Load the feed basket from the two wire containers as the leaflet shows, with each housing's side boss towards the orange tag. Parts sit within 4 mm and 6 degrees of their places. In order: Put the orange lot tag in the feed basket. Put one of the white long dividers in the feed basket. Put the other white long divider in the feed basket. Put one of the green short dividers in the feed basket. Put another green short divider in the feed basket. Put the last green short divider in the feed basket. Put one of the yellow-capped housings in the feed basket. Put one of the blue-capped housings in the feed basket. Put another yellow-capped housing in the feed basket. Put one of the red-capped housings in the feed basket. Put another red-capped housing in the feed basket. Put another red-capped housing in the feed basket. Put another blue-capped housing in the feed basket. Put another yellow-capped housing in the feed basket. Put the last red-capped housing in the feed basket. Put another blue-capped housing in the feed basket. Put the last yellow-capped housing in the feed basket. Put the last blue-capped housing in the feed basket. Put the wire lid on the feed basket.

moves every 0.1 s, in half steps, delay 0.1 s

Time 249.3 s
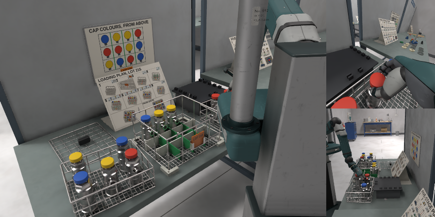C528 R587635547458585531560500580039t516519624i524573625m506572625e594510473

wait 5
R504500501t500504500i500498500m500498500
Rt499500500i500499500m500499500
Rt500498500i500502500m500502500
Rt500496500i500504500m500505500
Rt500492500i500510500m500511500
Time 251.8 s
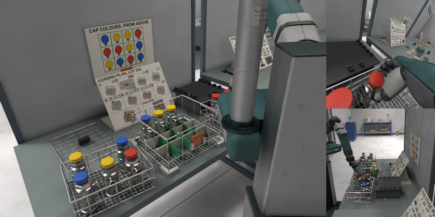C528 R588635547471595514541499591058t515510624i524584626m506583625e593508472

R497498503493474480500
R495498503493472480500
R495498505493472478500
R495498503495472478500
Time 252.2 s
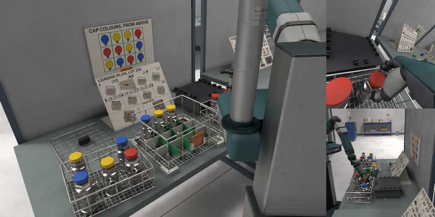C528 R587635547485599504521500598058t515510624i524584626m506583625e592507472

R494498500497472479500
R494498500499472481500
R496500501499472479500
R496500501501470480500
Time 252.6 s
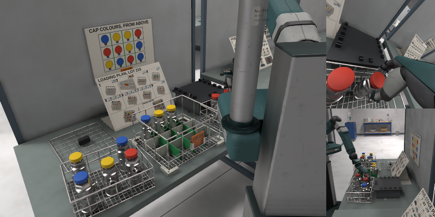C528 R587635547498600500502500600058t515510624i524584626m506583625e591507472

R494500500501470480500
R494500499503472480500
R494500499505472481500
R494500499505472481500
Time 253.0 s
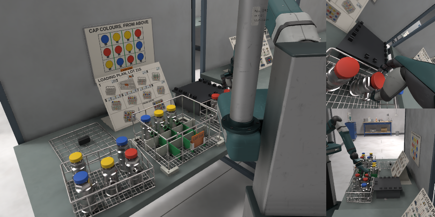C528 R586635547516599504477499597058t515510624i524584626m506583625e590507472

R497500497505472481500
R497502497507472479500
R497502497509472480500
R497502495511474480500
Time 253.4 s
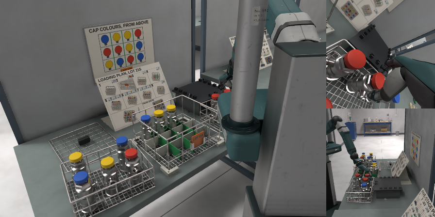C528 R586635547529595514457500590058t515510624i524584626m506583625e588507472

R495502495511476480500
R497502497511478482500
R499502498508484485500
R499500498506490491500
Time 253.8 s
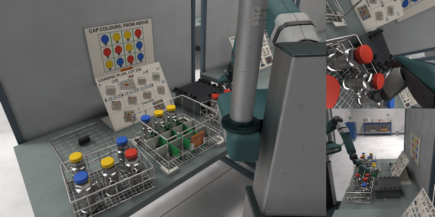C528 R586635547538589526443500582058t515510624i524584626m506583625e587508472

hold
hold
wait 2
Rt500506500i500495500m500495500
R500500498498500500500
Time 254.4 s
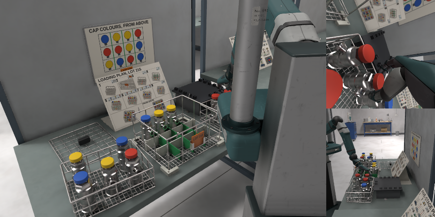C528 R586635547539588529441500581057t515511624i524583626m506583625e587508472

Ri500495500m500495500
R500498500t500504500i500495500m500495500
Rt500504500i500495500m500495500
Ri500495500m500495500
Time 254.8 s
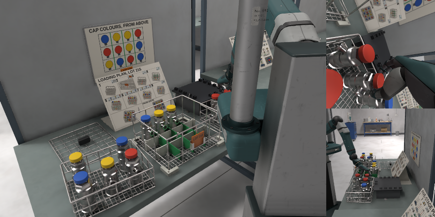C528 R586635547539588528441501581044t515517624i524576626m506576625e587507472

Rt500503500i500494500m501500500
Rt500499500i500494500m500501500
Rt500502500i500499500m500498500
Rt501507499i499498499m500496499
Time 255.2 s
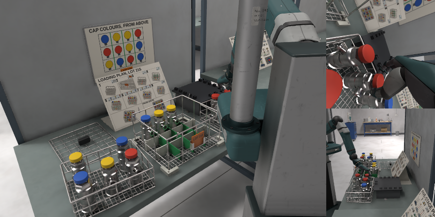C528 R586635547539588528441501581042t515517624i524572626m506575625e587507472

R500500500500502502500t501509499m500495499
R502500500497506505500t501509499i499496499m500495499
R503498503493514511500t501507499
R503498505490520516500t501507499i500495499
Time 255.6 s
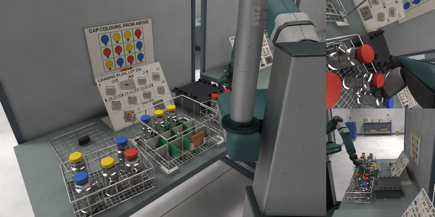C528 R586635547537590523446500584039t515519624i524573625m506574625e587507472

R501498504489522518500
R501498502491524520500
R503498503491526520500
R503498503491526520500
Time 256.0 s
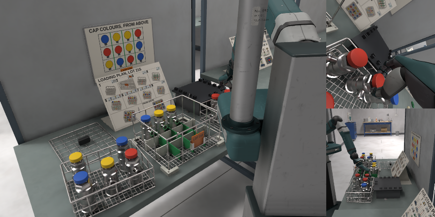C528 R586635547526596510462500592039t515519624i524572625m506574625e589507472

R503498503493526519500
R505500503495526519500
R506500501495528519500
R504500501497528520500
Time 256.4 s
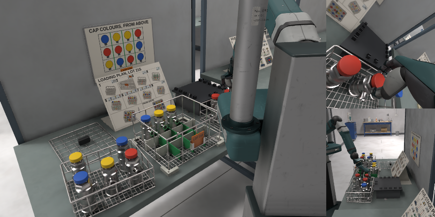C528 R586635547513599502481500598039t515519624i524572625m506574625e590507472

R504500501498526518500
R504500499500526518500
R506500500500528518500
R506502500500528518500
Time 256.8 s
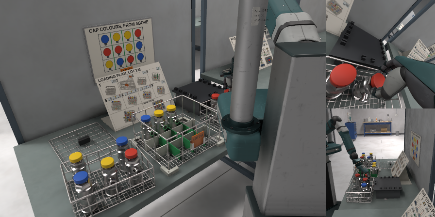C528 R587635547498600500502500600039t515519624i524572625m506574625e591507472

R504502499502524517500
R504502499502520515500
R502500499501514511500
hold
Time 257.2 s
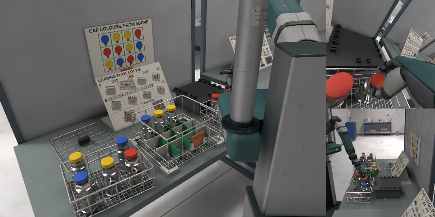C528 R587635547488599502517500599039t515519624i524572625m506574625e592507472

R502502500500502502500t503508499i499497500
hold
hold
hold
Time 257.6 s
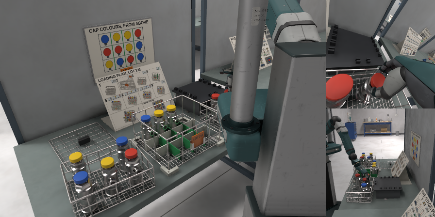C528 R587635547487599502518500598039t516518624i524572626m506574625e592507472

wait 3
R500500500500498498500
R500500500499494496500
R498500500498488491500
R498500501499484489500t500508499
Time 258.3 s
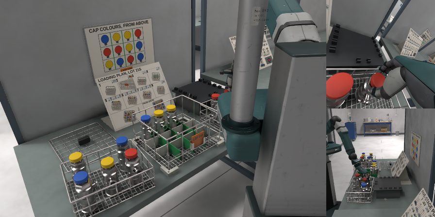C528 R587635547491600501513500599039t517519624i524573626m506573625e592507472

R498500501499482487500
R498500501499484489500
R498500500500490494500
hold
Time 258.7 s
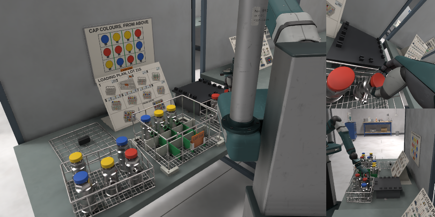C528 R587635547498600500502500600039t517519624i524573626m506573625e591507472

R498500500500498498500
Rt498508499
hold
hold
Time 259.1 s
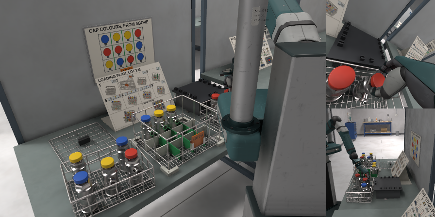C528 R587635547499600500501500600039t516519624i524573626m506573625e591507472

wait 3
Rt499514497i499493498m500494498
Rt499521495i499490498m500490497
Rt500523495i499489498m500489497
Ri499489498
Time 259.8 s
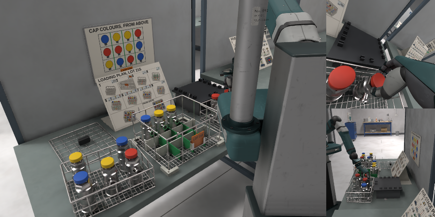C528 R587635547499600500501500600038t515520624i524572625m506573625e591507472

R500498500
R500494500
R500482500m500488496
R500466500
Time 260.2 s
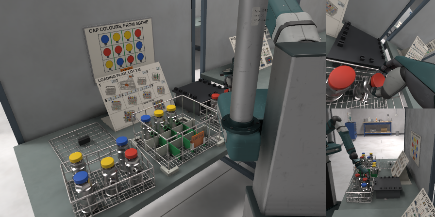C528 R587634547499600500501500600038t515520624i524572625m506573626e591507472

R500448500
R500430500
R500420500
R500414500
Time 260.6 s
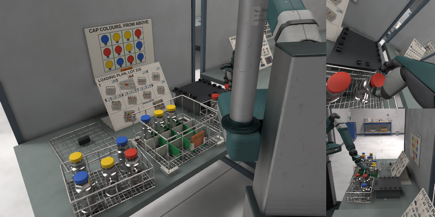C528 R587622547499600500501500600038t515520624i524572625m507573625e591497465

R500410500
R500410500
R496410499
R491412496498498500500
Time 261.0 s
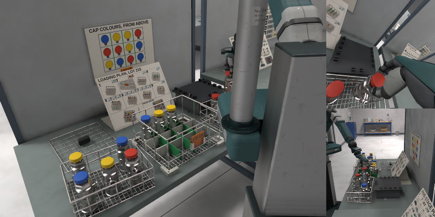C528 R586603547499600500501500600038t515520624i524572625m507573625e591486455

R474430489498494500500
R453448482500490500500
R431470472500486500500t502523494
R416486465500482500500
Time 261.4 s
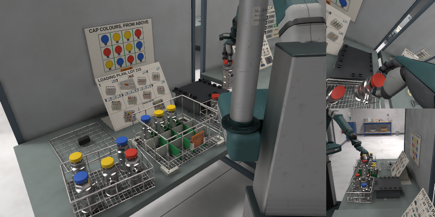C528 R579589544499600500496500600038t515520624i524572625m507573625e588480447

R409496461500480500500
R404498462500480500500
R402498461500480500500
R402498461500480500500
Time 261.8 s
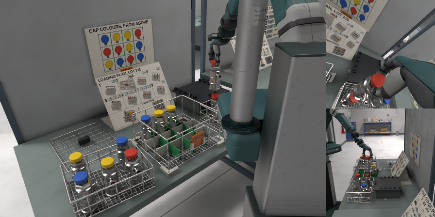C528 R562589537499600500483500599037t515520624i524572625m507573625e583478444

R402498461500480500500
R403498459500480500500
R405498460500480500500
R408496463500480500500
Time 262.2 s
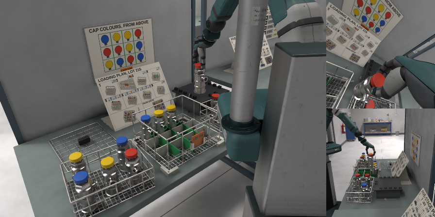C528 R539589528500600500466500594037t515520624i524572625m507573625e575477440

R421496468500484500500
R438498474500488500500
R463498483500492500500
R482498491t503523494
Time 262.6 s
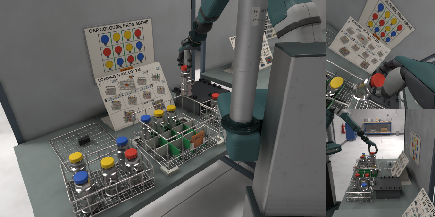C528 R524589522500600500455500589037t515520624i524572625m507573625e570478439

hold
hold
R499496498500500500500
hold
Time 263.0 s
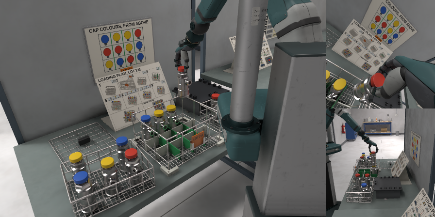C528 R523589522500600500454500589037t516520624i524572626m507573625e570478439

hold
hold
hold
R500504500500502502500
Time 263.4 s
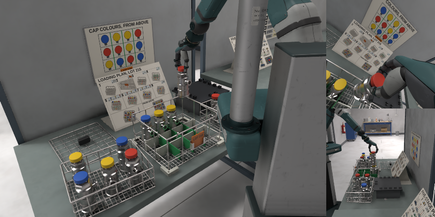C528 R523589521500600500454500589037t516520624i524572626m507573625e570478439

R500514500497504503500
R498534500497506503500
R498552500497506503500
R499568498
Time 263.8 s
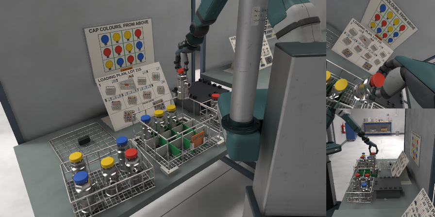C528 R522595521497600498457500590037t516520624i524572626m507573625e568481443

R500574500500502502500
R500578500
R500578500
R500576498
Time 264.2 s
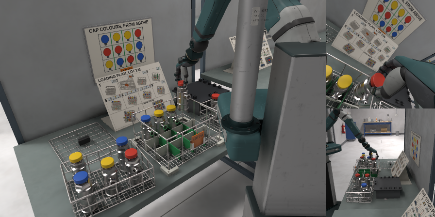C528 R522612521497600498459501591037t516520624i524572626m507573625e563490452

R502572499
R502564499
R502554500
R500540500
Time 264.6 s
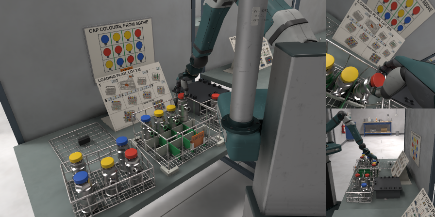C528 R522626521497600498459501591037t516520624i524572626m507573625e560498458

R500528500
R500518498
R500512498
R500506500
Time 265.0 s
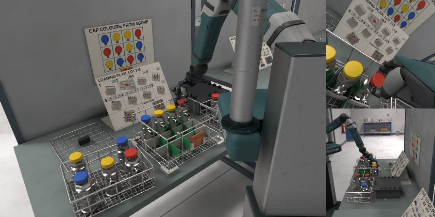C528 R522634521496600498459501591037t516520624i524572626m507573625e558503461

hold
R500502502
hold
hold
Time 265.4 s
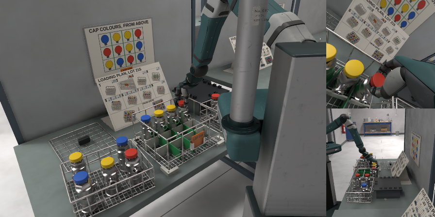C528 R522634521496600498459500591037t517520624i524572626m507573625e558504462

R500498500500500500500t500523495m500490497
hold
hold
hold
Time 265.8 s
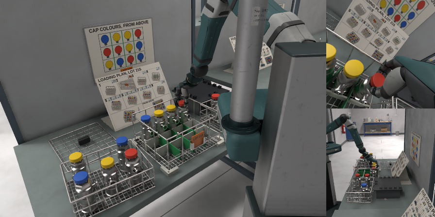C528 R522634521496600499459500591038t516520624i524572626m507573625e558504462

R500498500
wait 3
R500500500t500516497i499492499m500492498
R500502500t500505499i500498499m500498499
R500504500t500499500i500501500m500501500
Rt500497500i500504500m500504500
Rt500496500i500506500m500506500
